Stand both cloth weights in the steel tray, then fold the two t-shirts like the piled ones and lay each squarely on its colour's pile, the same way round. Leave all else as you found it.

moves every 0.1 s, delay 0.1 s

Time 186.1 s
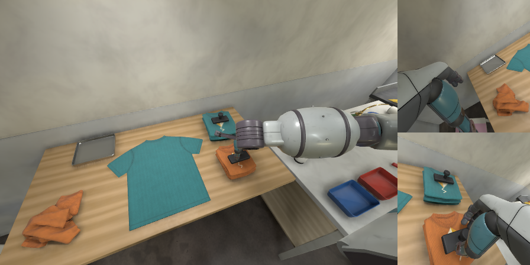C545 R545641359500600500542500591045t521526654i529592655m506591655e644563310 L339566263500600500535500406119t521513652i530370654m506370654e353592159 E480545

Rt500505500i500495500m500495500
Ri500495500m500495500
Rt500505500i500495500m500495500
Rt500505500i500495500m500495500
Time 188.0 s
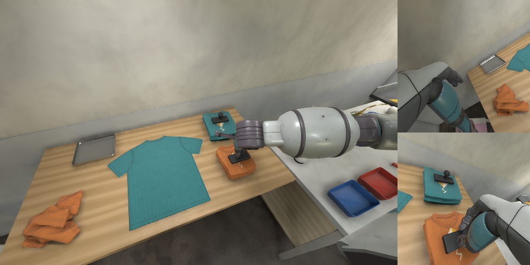C545 R544641359500600500542500591014t523542653i530572653m505581655e644563310 L339566263500600500535500406119t521513652i530370654m506370654e353592159 E480545

hold
Rt497520493m502484494
Rt499516493i500491497m501492497
Rt499513495i500491497m500497499
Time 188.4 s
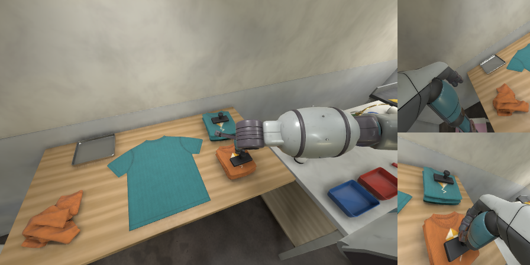C545 R545641359500600500542500591000t524554650i530568652m506570651e644563310 L339566263500600500535500406119t521513652i530370654m506370654e353592159 E480545

Rt500515493i500489496
Rm500498499
R499500500t500510495i499493497m500501500
R498500501t498492501i499508501m500510502
R498500501t497471504i500519503m500522503
Rt498468505i500525503
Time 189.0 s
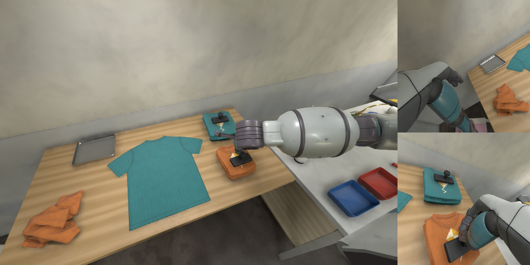C545 R544641359500600500542500591002t523551650i529571652m506576653e644564310 L339566263500600500535500406119t521513652i530370654m506370654e353592159 E480545

Rt499471502i500524501m500517501
R500500500i500514500m500510500
R500499500
R500498500
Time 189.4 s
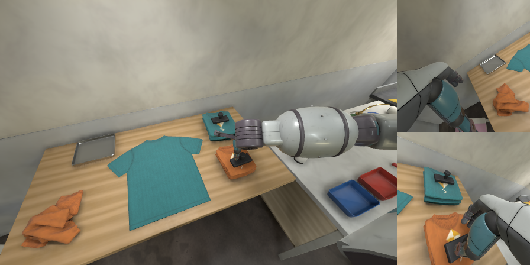C545 R544641359500600500542500591059t521518653i530598655m506598655e644564310 L339566263500600500535500406119t521513652i530370654m506370654e353592159 E480545

R500498500
hold
hold
hold
R500499499500497500500
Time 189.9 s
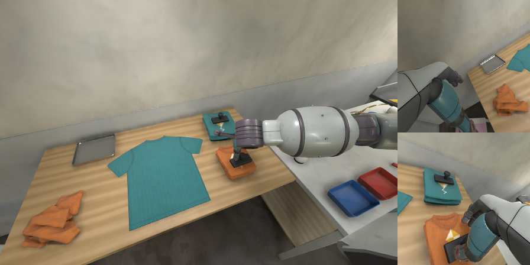C545 R544640359500600500542500591062t521517653i530599655m506599655e644563310 L339566263500600500535500406119t521513652i530370654m506370654e353592159 E480545

R501499498500490500500
R502499497500486500500
R503499497500485500500
R502499497500484500500
